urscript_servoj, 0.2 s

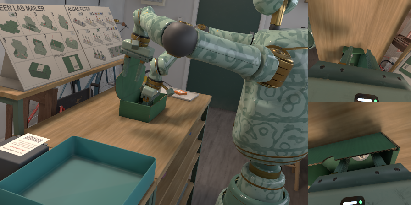R joints 107 -4 -121 76 114 -70 100, 527 47 863, 19 0 -98, 1 100 0, 61. L joints 115 42 -95 98 128 -106 -2, 543 202 1049, 17 -1 -99, 99 -2 17, 41. Torso joints 288. Base. Camera 128 1212 1321, 28 -90 -32, -94 -33 11
servoj([1.8718, -0.0749, -2.1100, 1.3229, 1.9871, -1.2191, 1.7393]) # right
rq_move(114) # right
servoj([2.0037, 0.7255, -1.6636, 1.7043, 2.2321, -1.8437, -0.0355]) # left
rq_move(161) # left
set_torso([0.288])
set_base([0.000, 0.000, 0.0000])

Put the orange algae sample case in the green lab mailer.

servoj([1.9956, -0.0408, -2.0806, 1.4186, 2.0800, -1.2652, 1.7658]) # right
servoj([2.0007, 0.7259, -1.6639, 1.7051, 2.2291, -1.8415, -0.0361]) # left
set_torso([0.289])
set_base([0.000, 0.000, -0.0004])
